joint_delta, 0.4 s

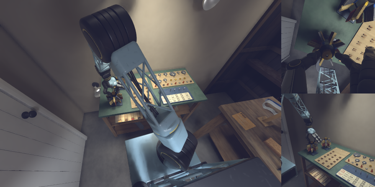R joints -37 36 -14 106 7 40 94, 644 273 178, 2 -6 -100, 28 -96 6, 45, tips 0 -36 176, 30 117 164, 0 32 178, -30 118 162. Torso joints 559. Camera 13 184 904, 60 -16 -79, -26 -96 0

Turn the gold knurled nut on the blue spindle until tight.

R598485624515398469112499t500502500i500508493m500500500r500505495
